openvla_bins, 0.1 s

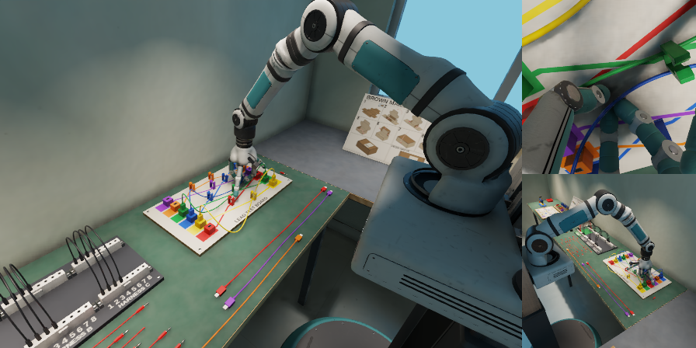R -71 21 1034, -7 84 54, -89 -29 35, 10, tips 0 -13 147, 113 -37 129, 8 10 147, -7 11 147, -112 -37 129. Base. Camera 1367, 7 -84 -54

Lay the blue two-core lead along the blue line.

128 128 128 128 128 128 0 128 131 127 128 128 128 127 127 127 129 126 128 128 128 128 128 128 128
